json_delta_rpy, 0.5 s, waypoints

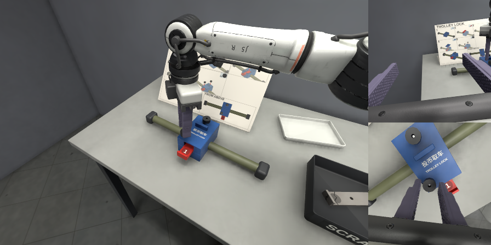R 506 -22 899, 1 0 -100, -98 -20 -1, 34. L 426 414 1057, 81 -58 -7, -58 -81 3, 128. Base. Camera 153 -4 1252, 73 -3 -68, -5 -100 0

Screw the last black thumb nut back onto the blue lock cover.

{"right": {"position": {"x": -25.3, "y": -36.0, "z": 72.7}, "rotation": {"roll": -11.2, "pitch": -10.3, "yaw": 39.0}, "grip": 0.63}, "left": {"position": {"x": -0.1, "y": 0.1, "z": 0.0}}, "base": {"forward": 0.0, "left": 0.1, "turn_left": 0.0}}
